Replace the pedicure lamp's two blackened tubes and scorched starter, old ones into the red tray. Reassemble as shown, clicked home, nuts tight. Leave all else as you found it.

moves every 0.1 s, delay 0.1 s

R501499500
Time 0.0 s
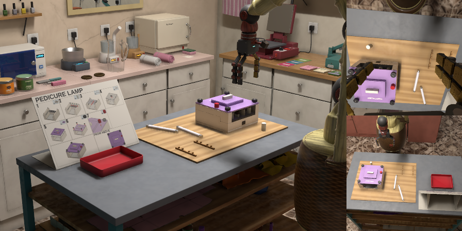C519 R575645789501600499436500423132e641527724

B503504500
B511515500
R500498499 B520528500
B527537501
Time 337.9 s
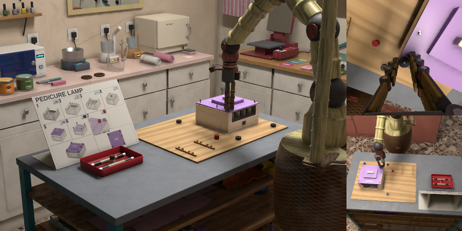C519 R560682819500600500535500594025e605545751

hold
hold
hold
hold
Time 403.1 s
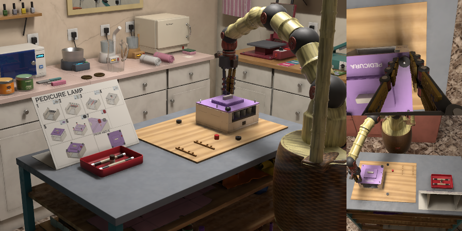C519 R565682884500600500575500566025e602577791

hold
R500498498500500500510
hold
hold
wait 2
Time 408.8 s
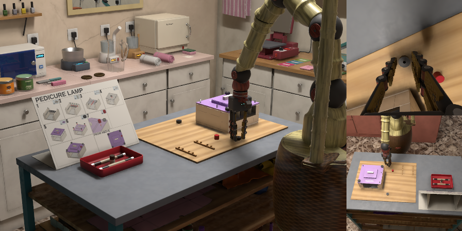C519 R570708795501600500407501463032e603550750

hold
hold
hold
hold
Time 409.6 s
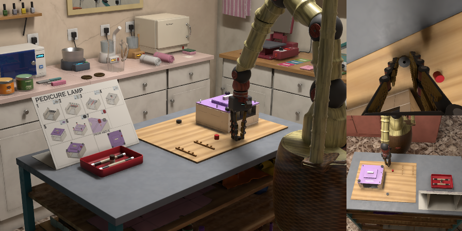C519 R570708795500600500407500463025e603550750

hold
hold
hold
R501486500
R501471500500498500500
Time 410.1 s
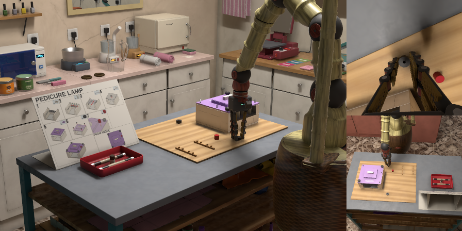C519 R570708795500600500407500463025e603550750

R502456503500487500500
R505452506500475500500
R508452516500462500500
R511457524500453499500
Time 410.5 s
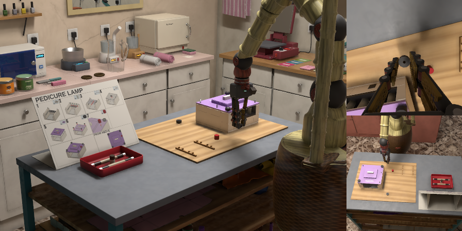C519 R571691797500600500418500442025e609542743

R514463531500448499500
R517469536500447499500
R519474539501448499500
R520477541501448499500
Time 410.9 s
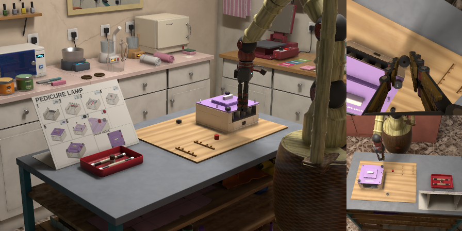C519 R577677810499600499477499403025e615538741

R520481542501448499500
R520484543501448499500
R520488543501448499500
R521490543502448499500
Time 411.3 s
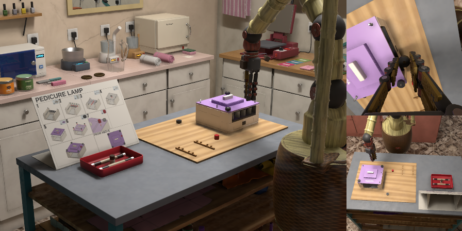C519 R585670830500600499556499417025e618540751

R521495542501450500500
R520499540501454500500
R515504531501467500500
R509507519502481499500
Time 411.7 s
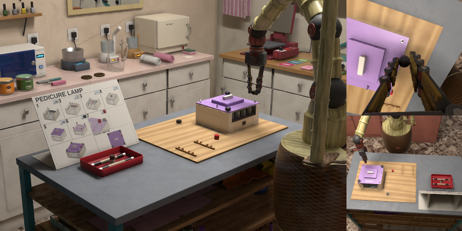C519 R593670847499600499593500465025e620545761

R504505508502492499500
hold
R500498498
hold
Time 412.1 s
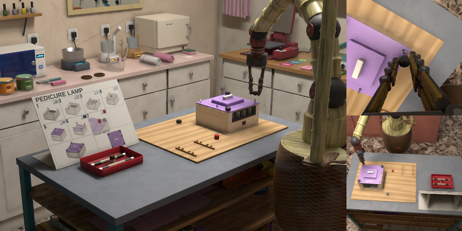C519 R594672849500600500596500471025e619546763

hold
hold
hold
hold
R499498497
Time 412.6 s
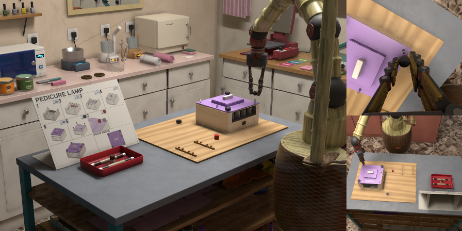C519 R594672849500600500596500471025e619546763

hold
R500498498
hold
hold
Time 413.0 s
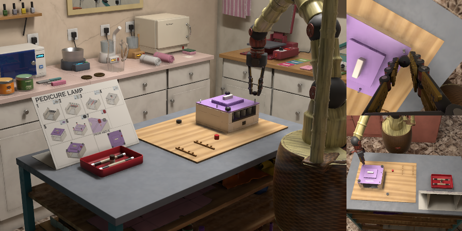C519 R594672849500600500596500471025e619546763

R502504504
R503510508
R503513507
R502510502
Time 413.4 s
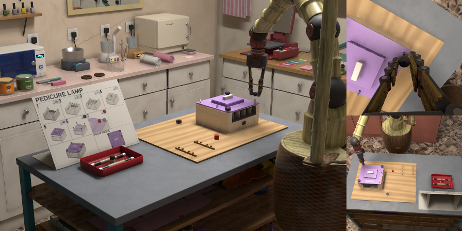C519 R595675851500600500596500471025e619549766

R501507498
R500505497
R500504497
hold
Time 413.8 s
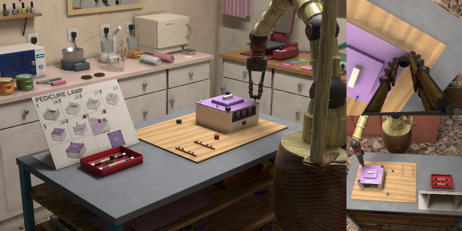C519 R595678851500600500596500471025e619550767

hold
hold
hold
R501502498
R501506498500502500500
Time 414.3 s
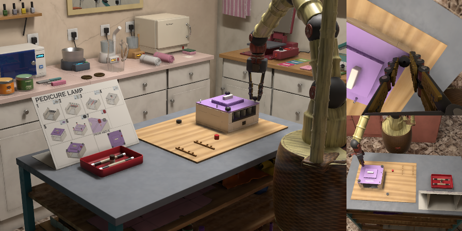C519 R595679851500600500596500471025e619550767

R501506498500512500500
R500502498499525500500
R501499498499541501500
R501499497500554501500
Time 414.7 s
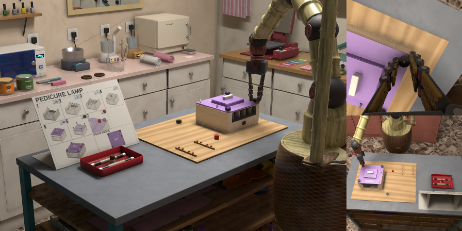C519 R595681852500600500590500456025e619551768

R501499497500560501500
R501499497500561500500
R501499497499561501500
R501499497500561501500
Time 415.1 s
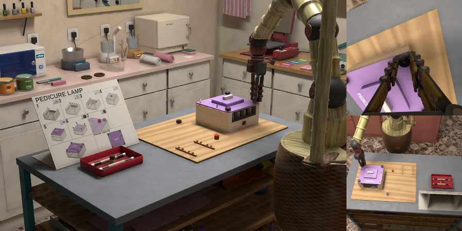C519 R595681852500600501532501405025e619551768

R501499496500562501500
R501499496499562500500
R500499496499561501500
R500499496499561501500
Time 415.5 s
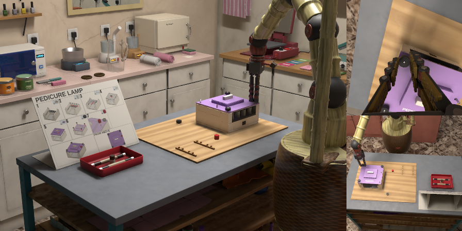C519 R595681852500600501440501420025e619551768

R500499496499561501500
R500499496499561501500
R500499496499561501500
R500499496499562502500
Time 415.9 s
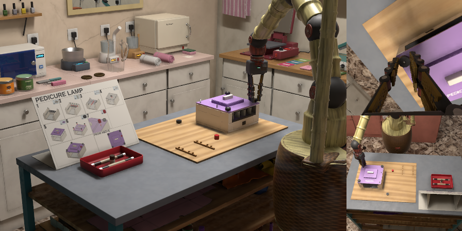C519 R595681852501600501402501482025e618551768

R499499496499562502500
R499499497499561502500
R499499497499561501500
R499499497500561501500
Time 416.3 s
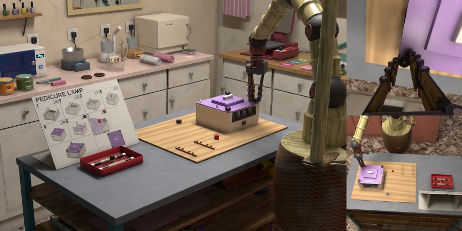C519 R595681852501600500429500571025e618551768

R499499497500562501500
R499499497500562501500
R499499498500561501500
R499499498500559501500
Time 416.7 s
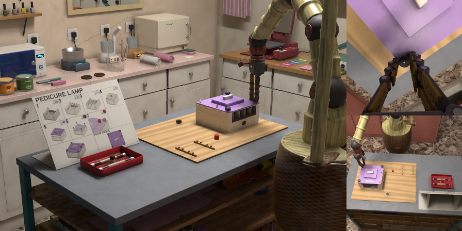C519 R595681852501600500508500600025e618551768

R500499498500549501500
R500499498500537501510
R500499498500520501500
R500499498500508500500
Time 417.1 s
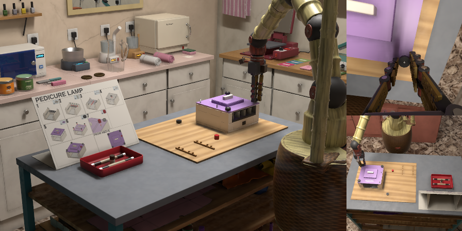C519 R595681852500600500565500576025e619551768

hold
hold
hold
hold
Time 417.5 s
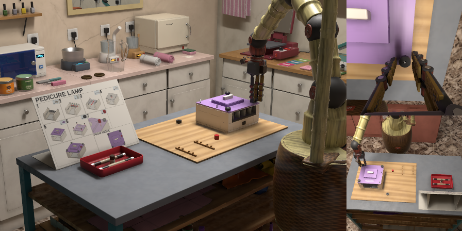C519 R595682851500600499567500574035e618551769

hold
hold
R500498499501488500500
R500498499501474500500
R500498498500458500500
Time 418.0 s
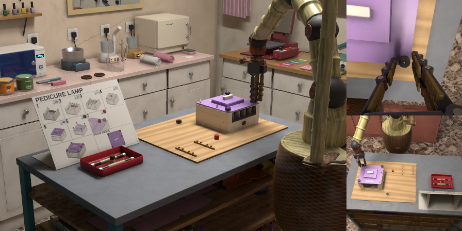C519 R595682852500600500559500581035e618551768

R500498498500447500500
R500498498500441500500
R500498498500439499500
R500499498500439499500
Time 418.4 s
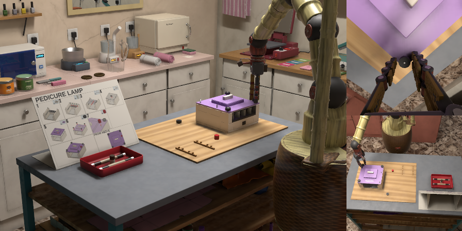C519 R595682851500600500478500598035e619551768

R500499499500439500500
R501498499500439500500
R501498499500439500500
R500498498501439499500
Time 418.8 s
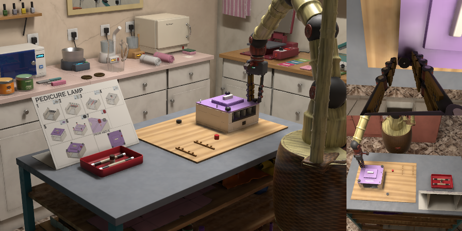C519 R595682852500600500417500556035e619551769

R500498498501439499500
R500498498500439499500
R500499498500439499500
R500499499500439500500
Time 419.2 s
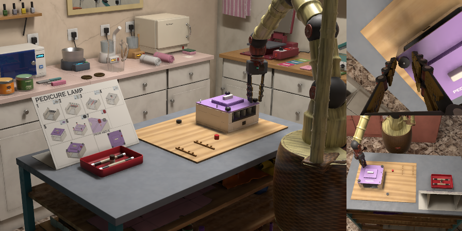C519 R595682851500600500403500474035e618551768

R500498499500439500500
R501498498500439499500
R501498498501439499500
R500498498501439500500
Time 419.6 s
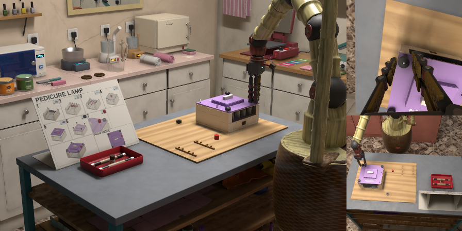C519 R595682851500600500457500410035e618551768

R500498499500439500500
R500499499500439499500
R500499499500439499500
R500498498501439500500
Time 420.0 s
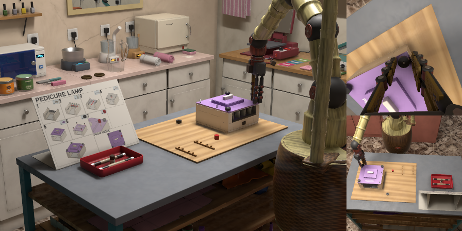C519 R595682851500600500540500408035e619551769

R500498498501441500500
R501498498500451500500
R500498498500464499483
R500498499500480500500
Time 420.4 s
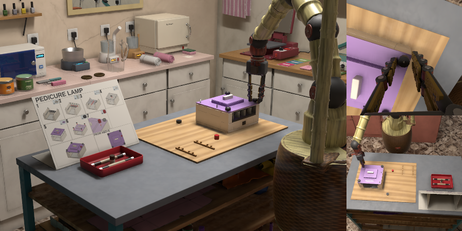C519 R595682851500600500592500460035e619551768

hold
hold
hold
hold
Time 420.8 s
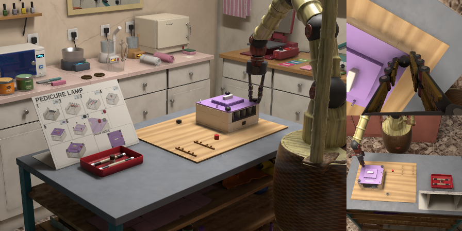C519 R594682851500600500596500471026e619551768

hold
hold
R501498498500502500500
R501498498500512500500
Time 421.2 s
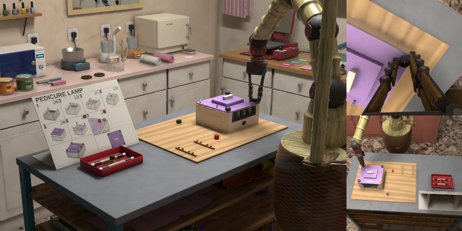C519 R594682851500600500595500470025e619551768

R501498498500525500500
R501498498500541500500
R501498498500553500500
R501498498500560500500
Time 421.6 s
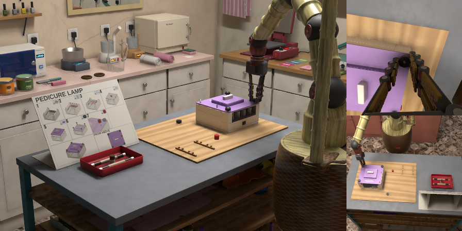C519 R594682851500600500576500435025e619551768

R501498498500562500500
R501498498500562501500
R501498497500562501500
R501498497500562501500
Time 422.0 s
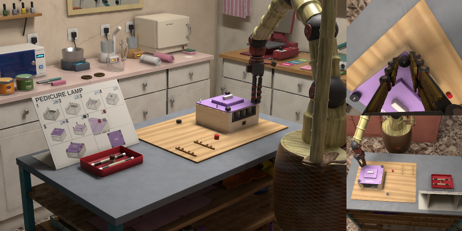C519 R594682852500600500490500401025e619551768

R501498497500562500500
R501498496500561500500
R501498496500561501500
R501498496499562501500
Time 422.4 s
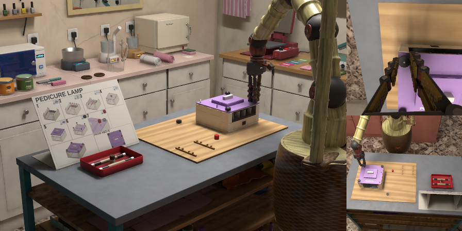C519 R594682852500600501425500434025e619551768

R501498496499562501500
R500498496499562501500
R500498496499561501500
R500498496499561501500
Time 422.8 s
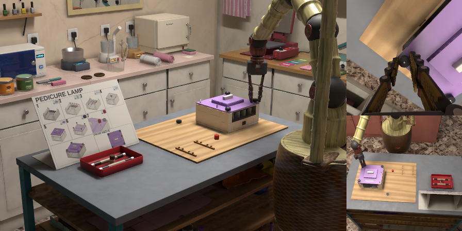C519 R595682852501600501403500525025e618551768

R499498496499562501500
R499498496500562501500
R499498496500562502500
R499498497500561502500
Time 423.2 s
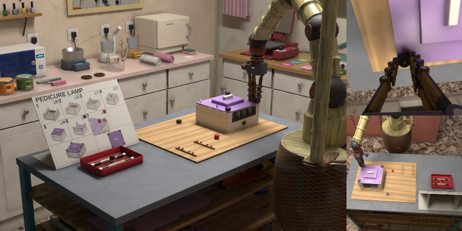C519 R595682852501600500446500584025e618551768

R499498497500561501500
R499498497500562501500
R499498497500560501500
R499498498500550501500
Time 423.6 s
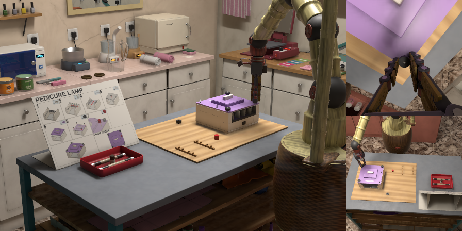C519 R595682851500600500538500593025e618551768

R499498498500537501510
R499498498500521501500
hold
hold
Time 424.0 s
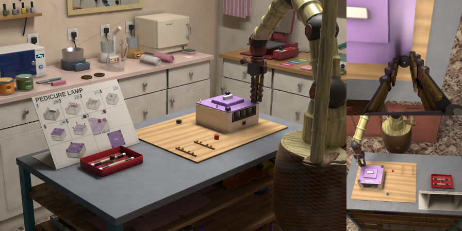C519 R595682851500600500567500574025e618552769

hold
hold
hold
hold
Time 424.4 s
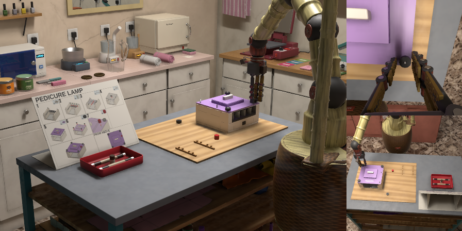C519 R595682851500600499567500574035e619552769

R500498499501488500500
R500498499501474500500
R500498498500458499500
R501498498500447499500
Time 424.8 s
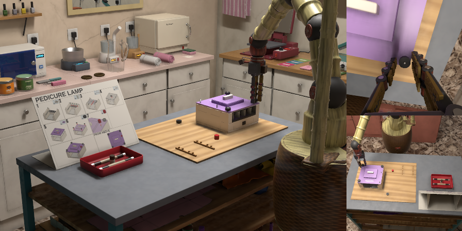C519 R595682851500600500548500588035e619551768

R500498498500441500500
R500498499500439500500
R500498498500439499500
R500498499500439499500
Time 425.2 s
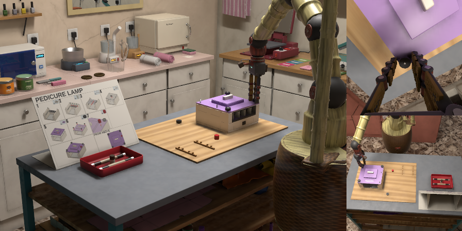C519 R595682851500600500468500595035e619551768

R500498498500439500500
R501498499500439500500
R501498499501439500500
R500498499501439499500
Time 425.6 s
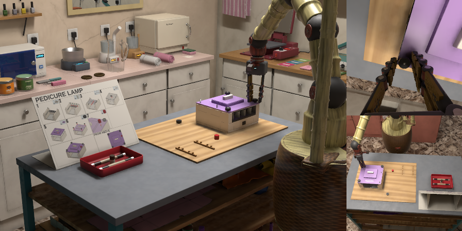C519 R595682851500600500404500527035e619551768

R500498498500439499500
R500498498500439499500
R500498499500439500500
R500498499500439500500
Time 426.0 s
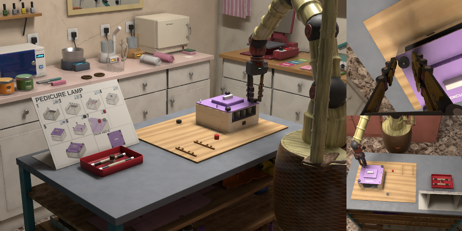C519 R595682851500600500417500445035e619551768

R501498498500439499500
R501498498501439499500
R500498498501439500500
R500498499500439500500
